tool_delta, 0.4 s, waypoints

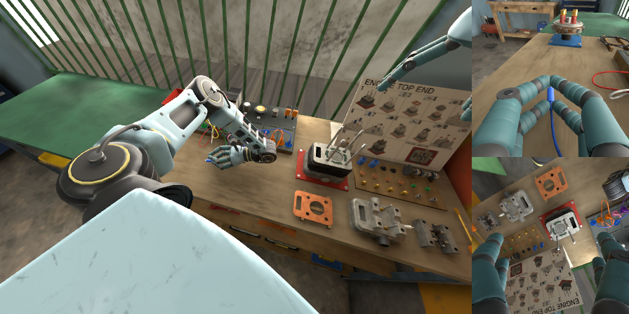R 353 173 272, 0 100 0, -74 0 68, 112, tips 19 -66 131, 19 66 131, -19 66 131, -19 -66 131. L -93 539 387, -95 29 8, 8 0 100, 0, tips 19 5 132, 19 -6 132, -19 -8 131, -19 9 131. Base. Head 43 54. Camera 1404, 0 81 59, 100 0 0

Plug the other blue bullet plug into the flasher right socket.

R500500500500500500500 L527526467504456498500t500493497i500513494m500508497r500491496 B500500500
